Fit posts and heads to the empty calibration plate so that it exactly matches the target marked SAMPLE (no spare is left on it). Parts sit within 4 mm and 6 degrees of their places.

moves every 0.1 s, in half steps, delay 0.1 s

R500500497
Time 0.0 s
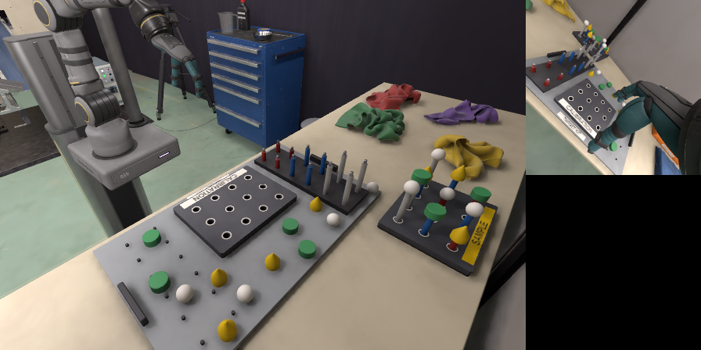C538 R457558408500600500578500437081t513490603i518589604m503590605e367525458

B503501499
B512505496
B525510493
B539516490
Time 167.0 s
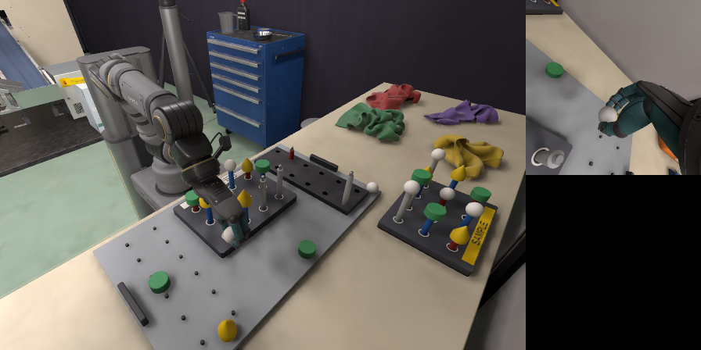C538 R486597333501600499563499422026t513518604i521557605m505557605e417552411

R466456588
R472478569
R480496549
R489508527
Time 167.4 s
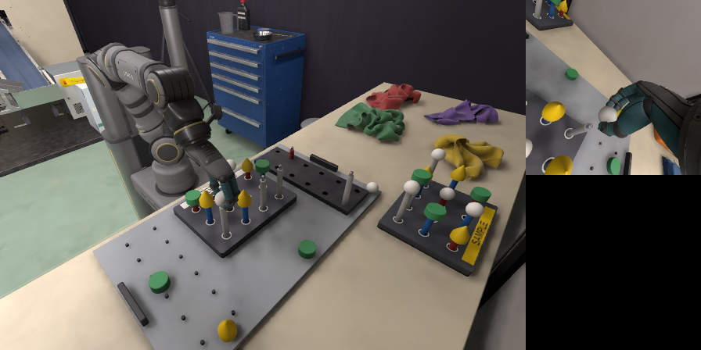C538 R482589347500600500563499422026t513518604i521557605m505557605e409551422

hold
hold
hold
hold
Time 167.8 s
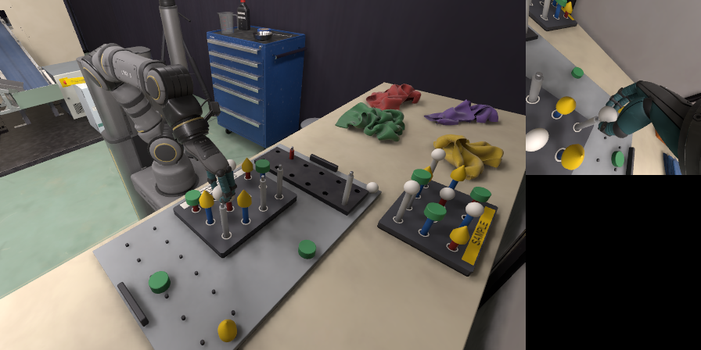C538 R480590350500600500563500422026t513518604i521557605m505557605e406551423

R501504499
R503508497
R503514497
R503518497
R501520499
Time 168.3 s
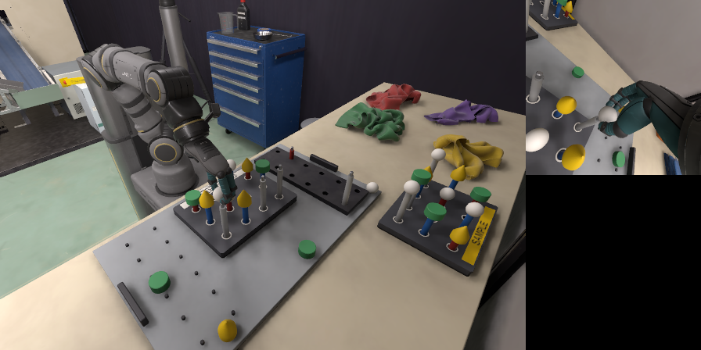C538 R481591350500600500563500422026t513518604i521557605m505557605e406551423

R500520497
R500520497
R499518499
R500514500
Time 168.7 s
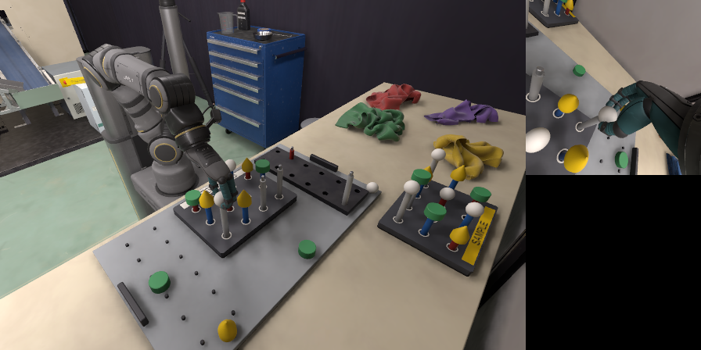C538 R481595350500600500563500422026t513518604i521557605m505557605e406551423

hold
hold
hold
hold
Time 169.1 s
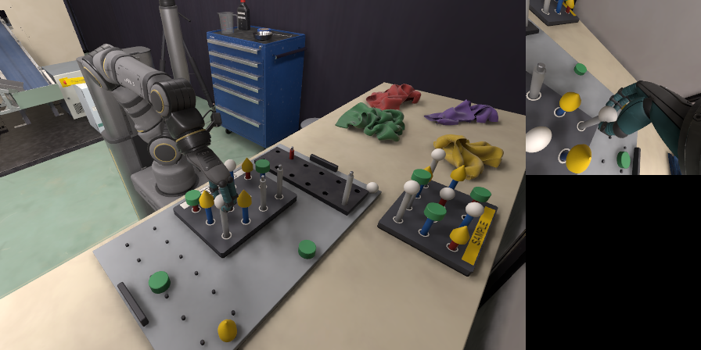C538 R481596350500600500563500422026t513518604i521557605m505557605e406551424

hold
hold
R500502497
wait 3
Rt500503500i499499500m500498500
Rt500499500i500500501m500499500
Ri500501500m500501500
Rt500499500i500502500m500502500
Rt500498500i500503500m500503500
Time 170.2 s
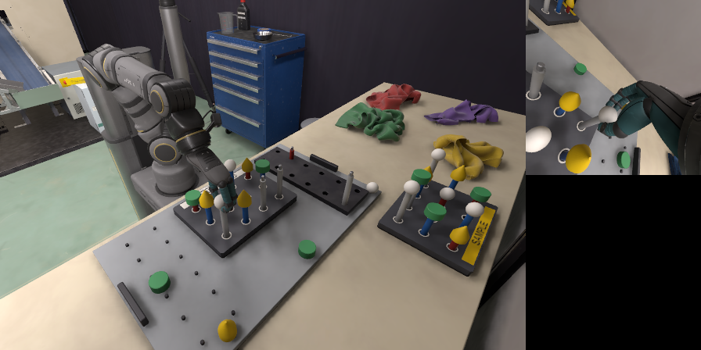C538 R481597350500600500563500422029t513517604i520558605m505558605e406551423

Rt500497500i500503500m500503500
Rt500496500i500506500m500506500
Rt500498500
Rm500504500
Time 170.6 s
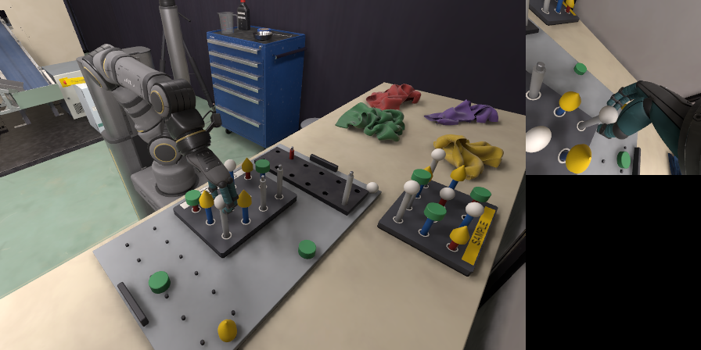C538 R481597350500600500563500422037t513514604i520563605m505563606e406551423

hold
R500490500
R500470500
R506450500t500495500i500505500m500505500
R514436496500498500500t500494500i500506500
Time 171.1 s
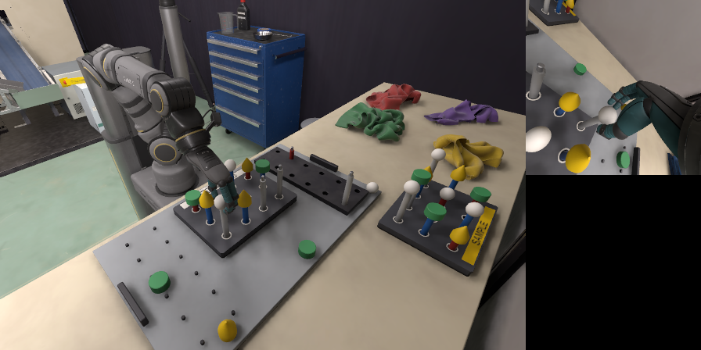C538 R480595350500600500563500422040t513513604i520565605m505566606e406551424

R535446494m500504500
R562476488501496501500
R580504486501496501500e586484494
R581524485500494500500e592486503
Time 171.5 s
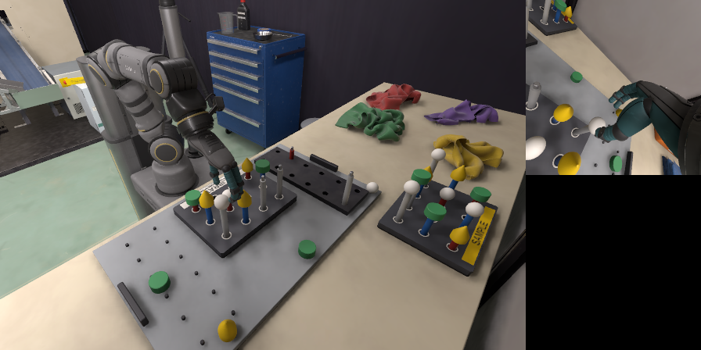C538 R484587349500600500564500423050t512508604i520571605m505571606e411550423

R572534489500496500500e616490533
R563532490499496499500e643498562
R573540488497496500500e662512563
R590550481496496499500e656528536
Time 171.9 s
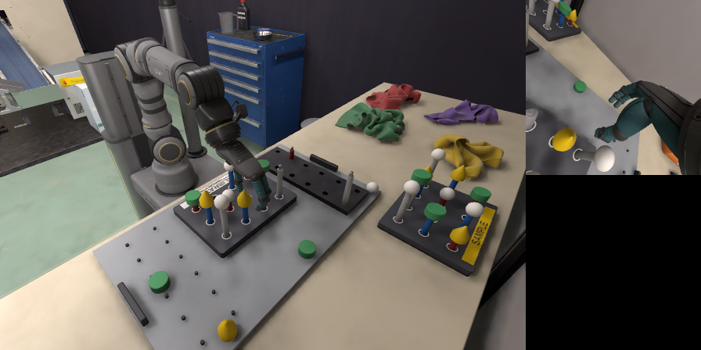C538 R496592348499600502566502425051t512508604i520571605m505571606e429548426

R605570479499494499500e638540506
R609586478
R605592479501494499500
R594596483
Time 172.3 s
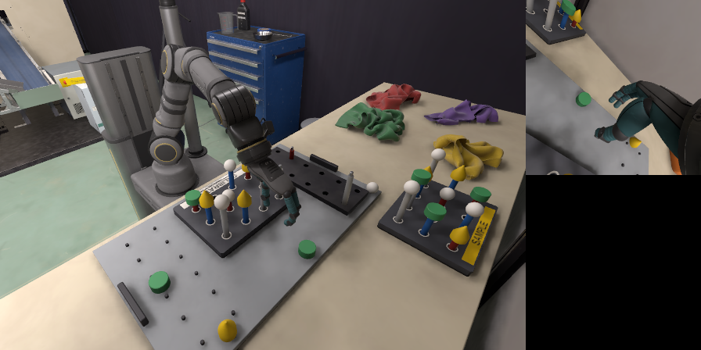C538 R511600345499600500568501427051t512508604i520571605m505571606e452553429

R573588488500496497500
R548574492
R527552497500498497500
hold
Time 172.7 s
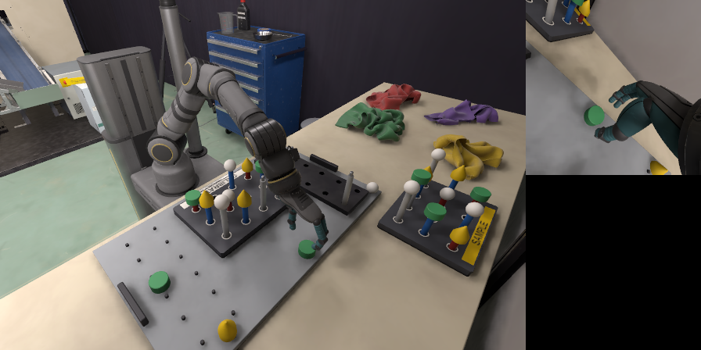C538 R524615342499600500570501428051t512508604i520571605m505571606e463560425

hold
hold
hold
hold
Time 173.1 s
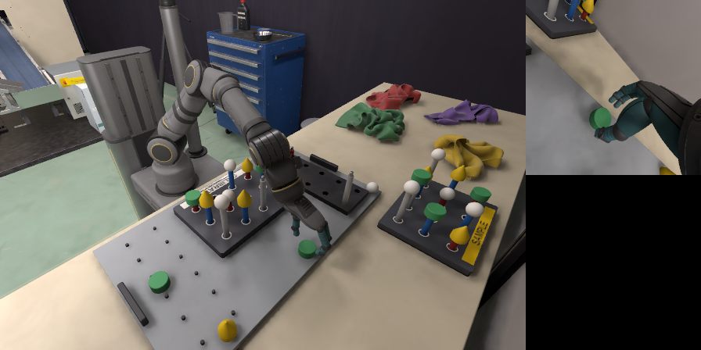C538 R525618342500600500570500429051t512508604i520571605m505571606e465561425

hold
hold
R499498499
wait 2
R497508497
R497520497t500502500i500498500m500498500
R497530497t500506500
R499532499t500503500m500498500
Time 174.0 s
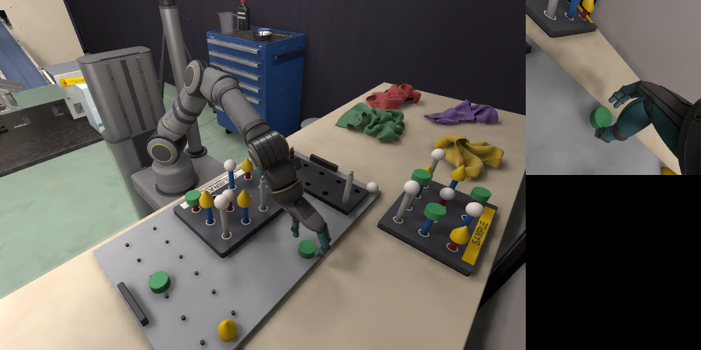C538 R525620342500600500570500429049t512509604i520570605m505570606e464560424

R499526499t500505500i500495500m500495500
R499516499t500504500m500495500
R499508499t500504500i500495500m500494500
Rt500504500i500495500m500494500
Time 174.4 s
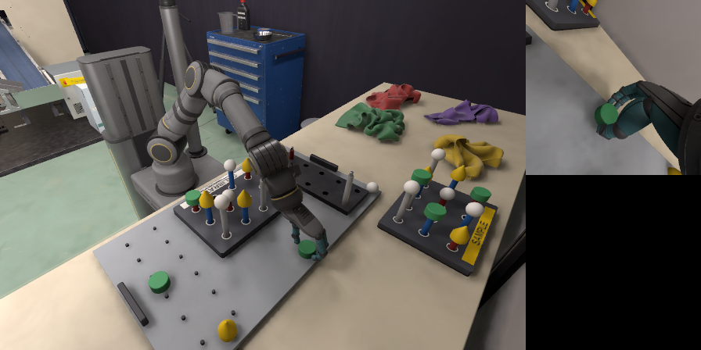C538 R525624342500600500570500429039t513514604i520566606m505565606e465561424

R500502500t500504500i500494500m500494500
Rt500499500i500494500m500499500
Rt500502500i499499500m500498499
Rt501507499i499499499m500497498
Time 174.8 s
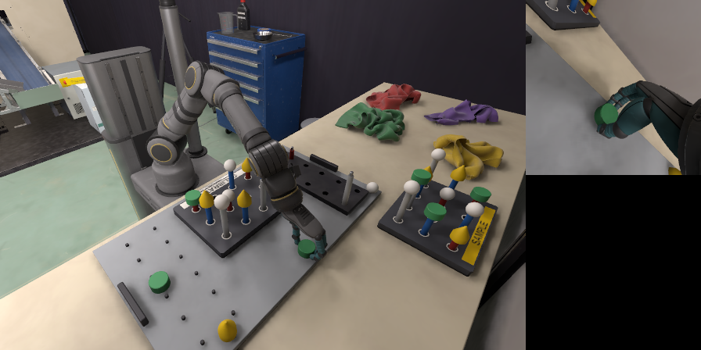C538 R525624342500600500570500429034t512514605i521561606m505561606e465561424

Rt501506499m500498499
Rm500498500
Ri500498500m500497500
hold
Rt500505500
hold
R497492500
R496476502
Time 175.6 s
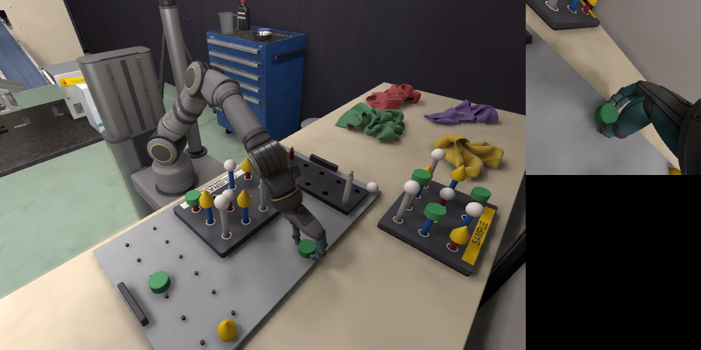C538 R525624342500600500570500429033t513515605i520562605m505561606e465561424

R489452512i500497500
R479426524e469476528
R465410541e450464541
R453400555e430456547
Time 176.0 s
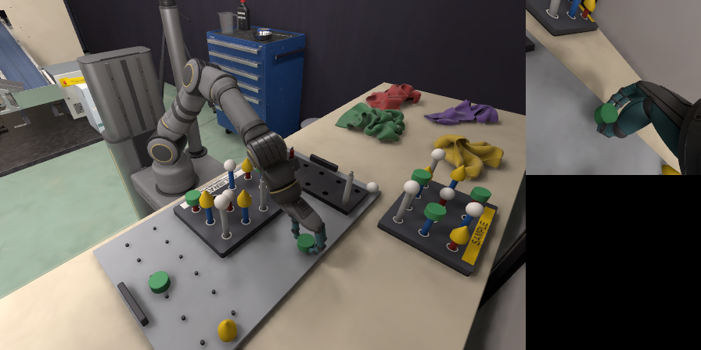C538 R524618343500600500570500429033t513515605i520561606m505561606e463559426

R445402564t500506499
R441406568
R442418567
R450436555e400470512
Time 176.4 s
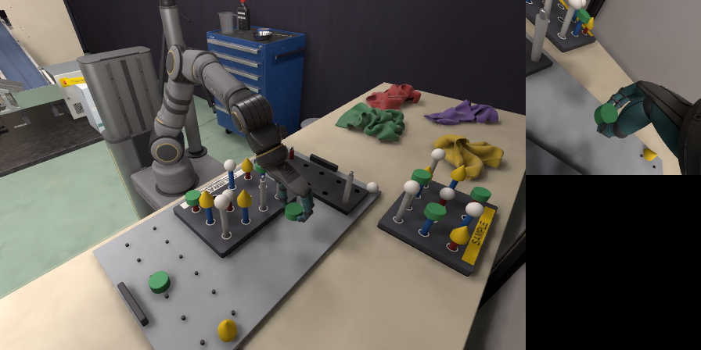C538 R517603353500600499570499429033t513515605i520561606m505561606e450552433

R457456545e439486526
R464466537e481498548
R466466537
R463462544
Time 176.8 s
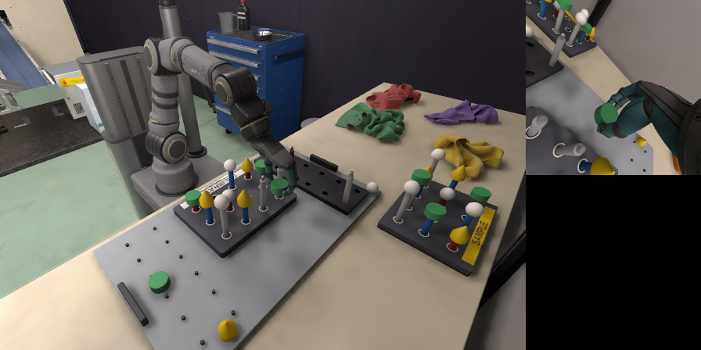C538 R510594361500600500570500429033t513515605i520561606m505561606e438548437

R456464552
R457480550
R468500538
R480512522
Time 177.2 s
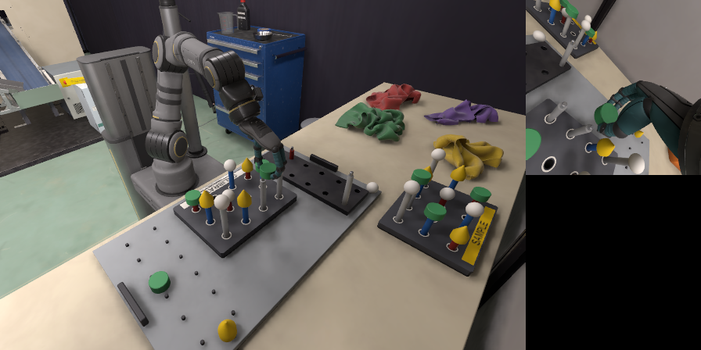C538 R504589369500600500570500429033t513515605i520561606m505561606e439550450

hold
R496506502
hold
hold
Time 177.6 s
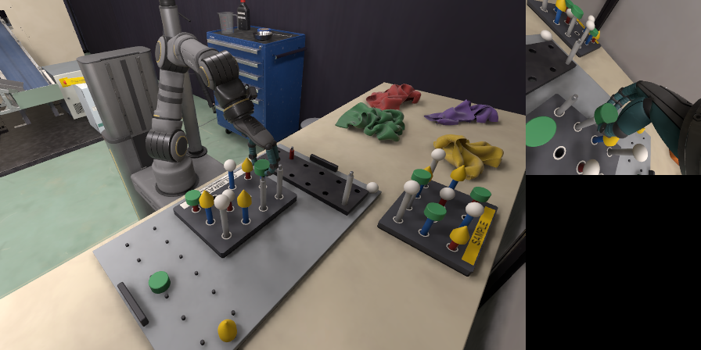C538 R501591372500600500570500429033t513515605i520561606m505561606e439552454

hold
hold
hold
R501502496
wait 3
R500504497
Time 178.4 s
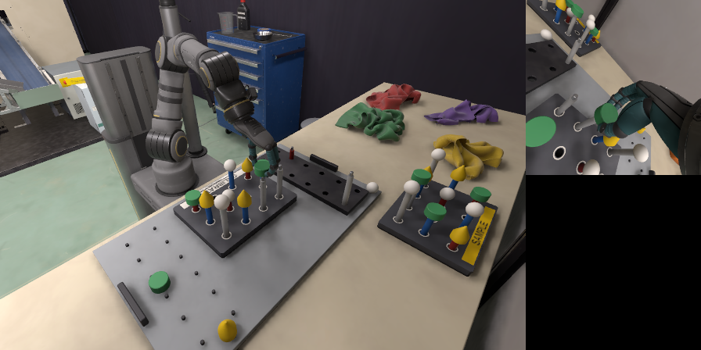C538 R501591372500600500570500429033t513515605i520561606m505561606e439551454

R500508497
R500514497
R500518497
R500520500
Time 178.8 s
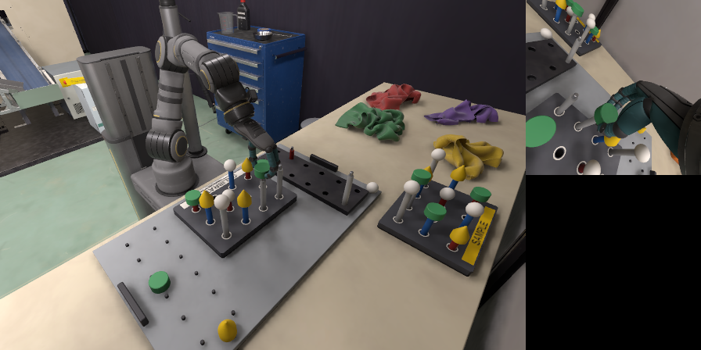C538 R501592371500600500570500429033t513515605i520561606m505561606e439551454

R500520500
R500520500
R500518497
R500514497
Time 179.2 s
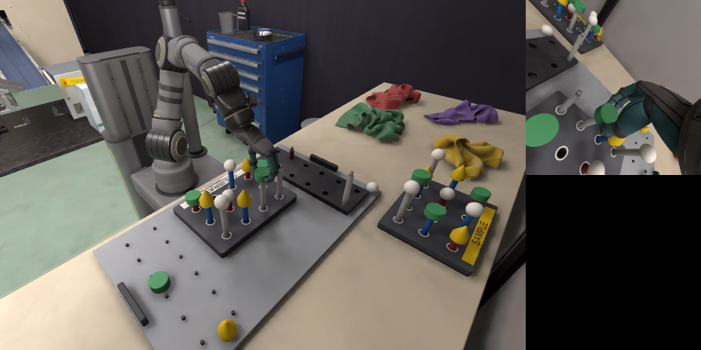C538 R501596372500600500570500429033t513515605i520561606m505561606e439552454

hold
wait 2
Rt500503500i500499500m500498500
Rt500499500i500499500m500499500
Ri500501500m500501500
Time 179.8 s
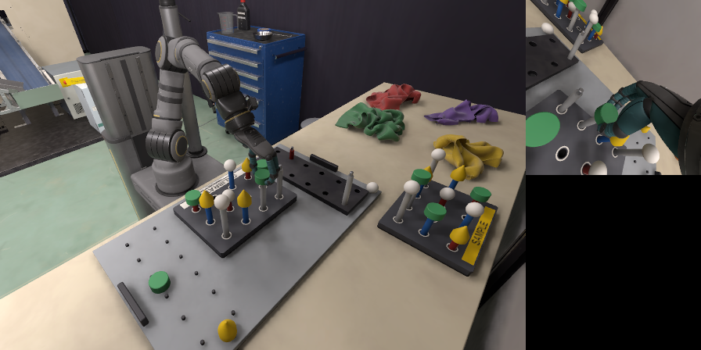C538 R501597371500600500570500429034t513515605i520561606m505561606e439552454

Rt500499500i500502500m500502500
Rt500498500i500503500m500503500
Rt500497500i500503500m500503500
Rt500495500i500506500m500506500
Rt500497500
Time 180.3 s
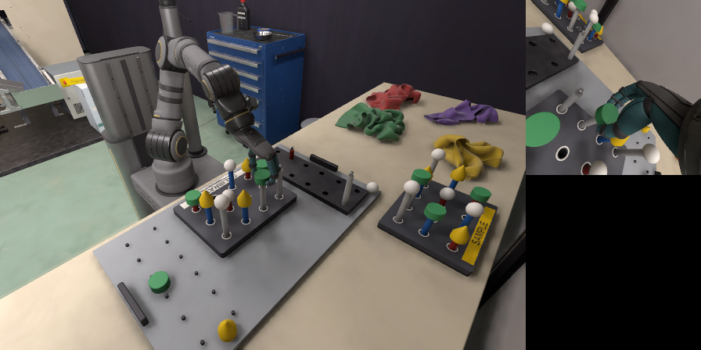C538 R501597372500600500570500429039t513512605i521564606m505564606e439552454

hold
Rm500501499
Ri499500499
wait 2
R500494497
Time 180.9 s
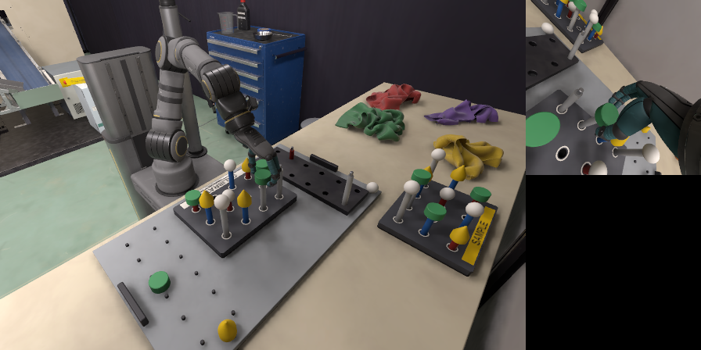C538 R501597371500600500570500429047t513509605i520569605m505569605e439552454

R500482497e496482499
R500464497e496464499
R499444499e496448499
R500434500e500442500
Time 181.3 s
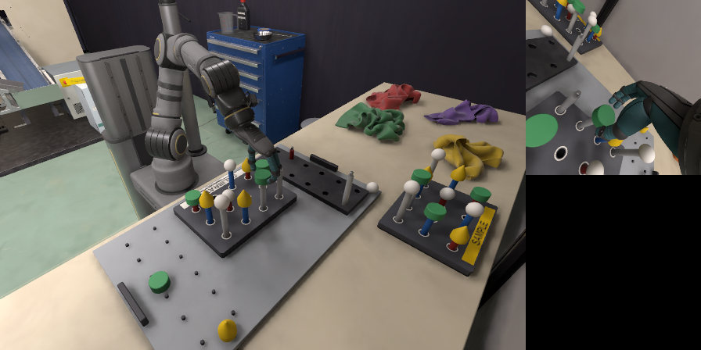C538 R501594371500600500570500429047t513509605i520569605m505569605e439550454

R500432500e500442500
R500438497e500442500
R500452497e500442500
R500470497e500456500
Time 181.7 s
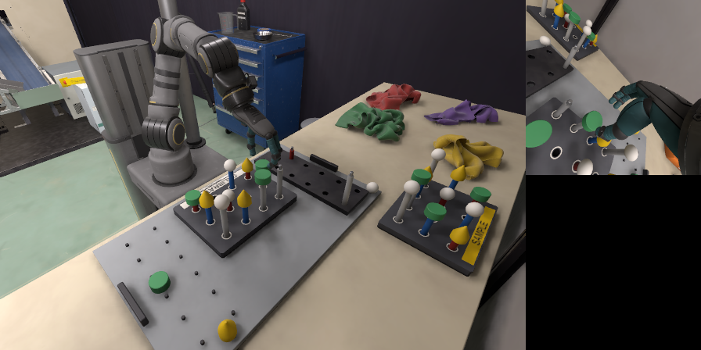C538 R501583372500600500570500429047t513509605i520569605m505569605e439541454

hold
hold
hold
hold
R516494503t500501500i500499500
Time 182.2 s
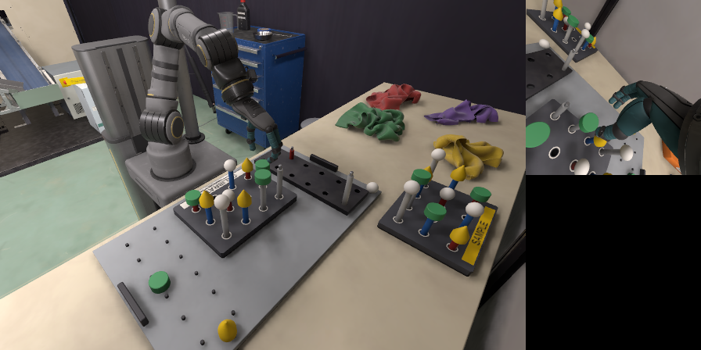C538 R501581372500600500570500429047t513509605i520569605m505569605e439535454

R536492508
R570498518
R596510525
R616522533
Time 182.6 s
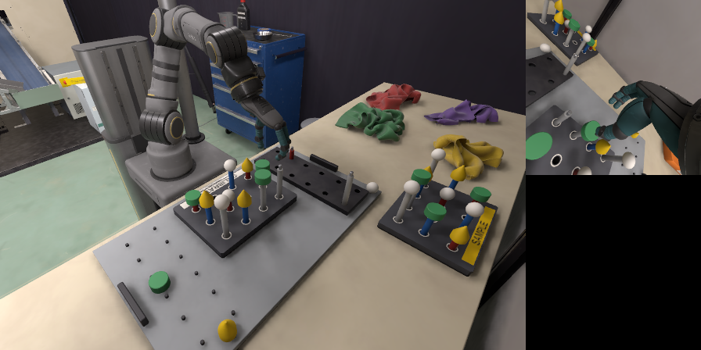C538 R508580373499600500570501429046t513510605i520568605m505569605e440535453

R625530535499500499500
R629534536
R632536536
R632538536
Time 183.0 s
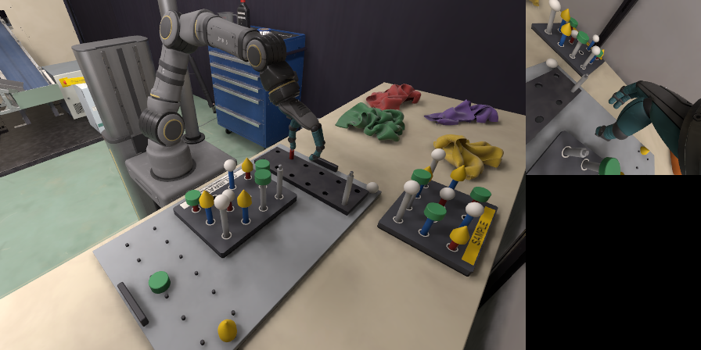C538 R527584378499600500570500428046t513510605i520568605m505569605e448536449

R632542536
R631542535
R631544535
R631544535
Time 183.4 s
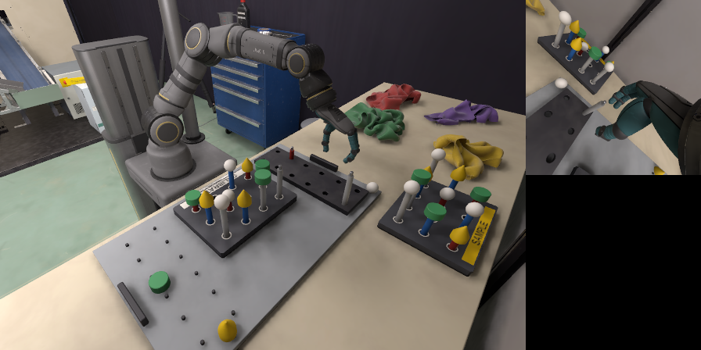C538 R548590384499600499570500428046t513510605i520568605m505569605e463544448

R628548535
R622560535
R610572530
R583590524
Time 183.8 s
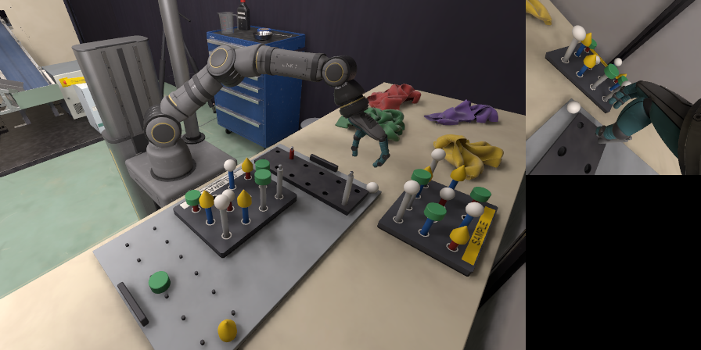C538 R568598389499600499570500428046t513510605i520568605m505569605e477557443

R555598514501500499500e538568491
R526592507e522546509
R511572502
R503546500
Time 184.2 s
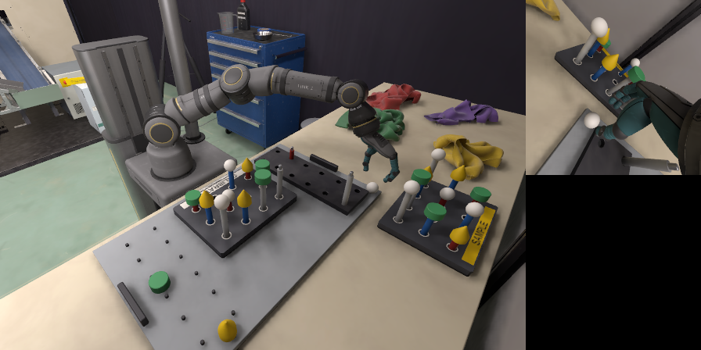C538 R577612391499600500570501428046t513510605i520568605m505569605e485569440

hold
hold
hold
hold
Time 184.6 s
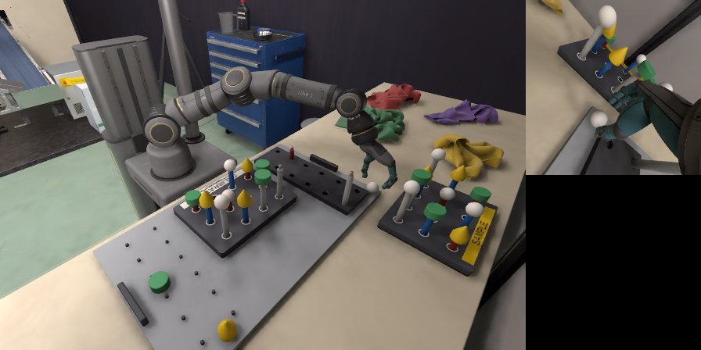C538 R577617391500600500570500428046t513510605i520568605m505569605e486571441

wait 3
R497498497
hold
hold
R499498499
hold
hold
Re496494496
Re492482485
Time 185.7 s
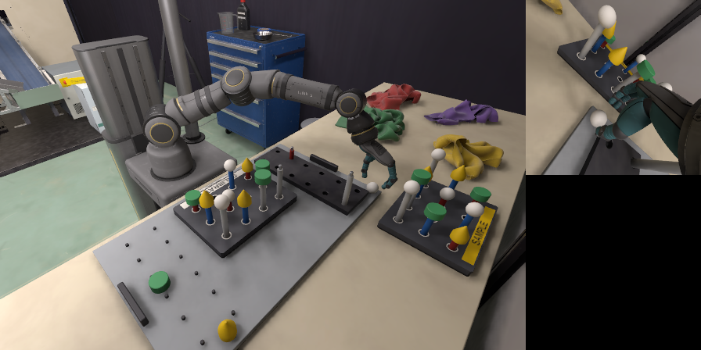C538 R577617391500600500570500428046t513510605i520568605m505569605e486570441

Re489474476
Re489470471
Re487470467
Re487474464
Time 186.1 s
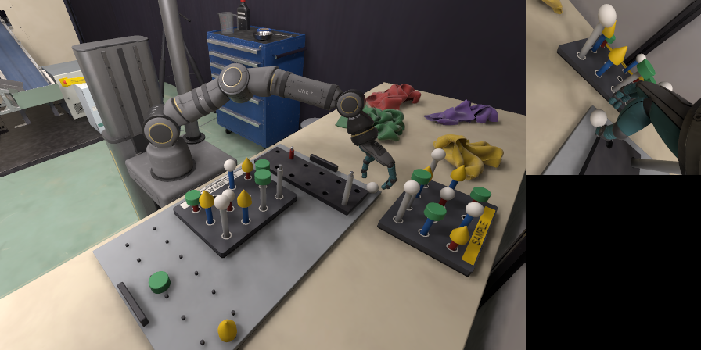C538 R577617391500600500570500428046t513510605i520568605m505569605e484567438

Re488476462
Re488480462
Re490484461
Re490486461
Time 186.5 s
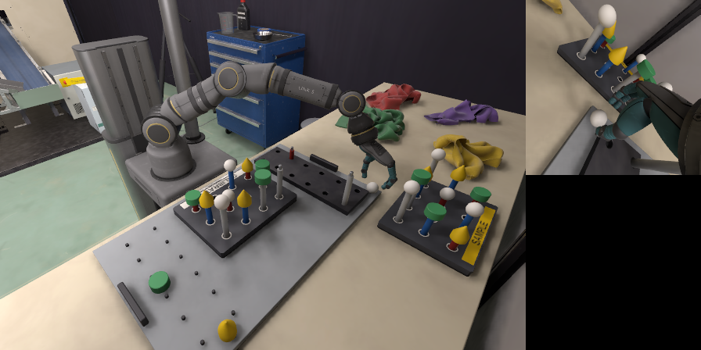C538 R577617391500600500570500428046t513510605i520568605m505569605e483563433

hold
R499496499
hold
hold
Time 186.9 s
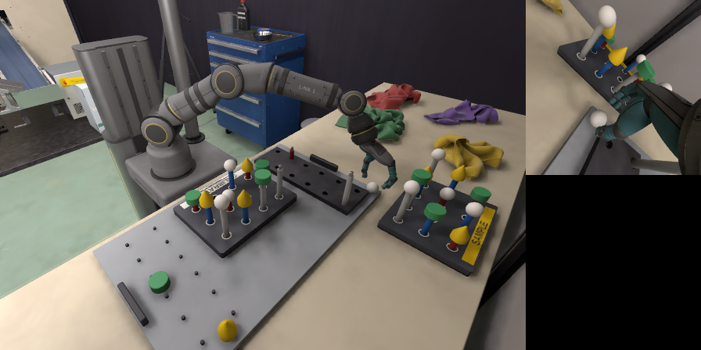C538 R577617391500600500570500428046t513510605i520568605m505569605e481562428

hold
R499512499
R499524499501500499500t500502500i500498500m500498500
R499534499t500504500
R499534499t500502500
R499528499t500505500i500496500m500495500
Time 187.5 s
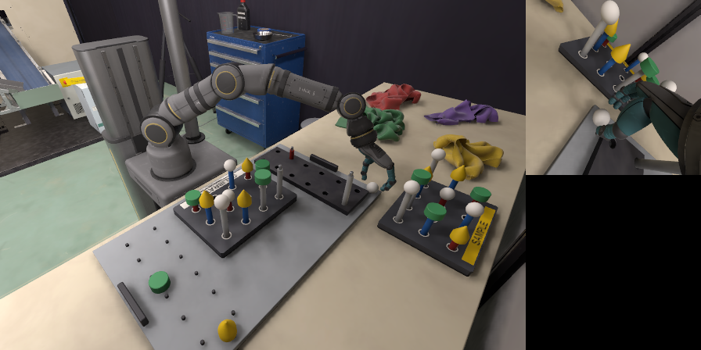C538 R577619391500600500570500428043t513512605i520567605m505567605e481562428

R499520499i500496500
R499510499t500504500i500496500m500495500
Rt500504500i500496500m500495500
Rt500505500i500496500m500495500
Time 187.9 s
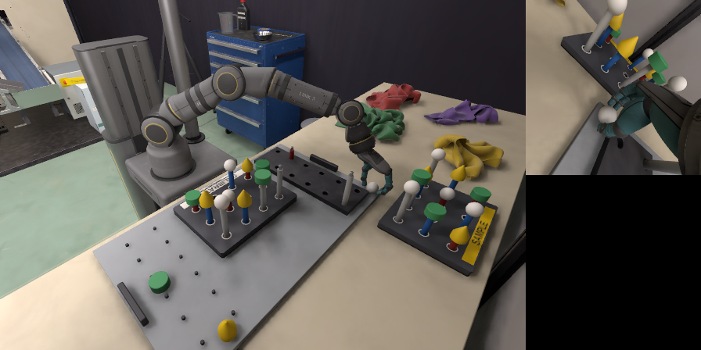C538 R577623391500600500570500428034t513516605i520563605m505562605e482563428

Ri500496500m500495500
Rt500500499i500496500m500500501
Rt500503499i501500500m500499499
Rt500508499i500499500m500498499
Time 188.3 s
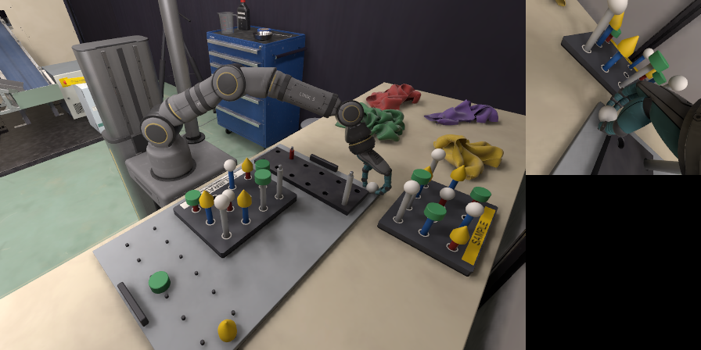C538 R577624391500600500570500428028t513518605i520559605m505559606e482563428

hold
Rt500506499m500497499
Ri500497499
hold
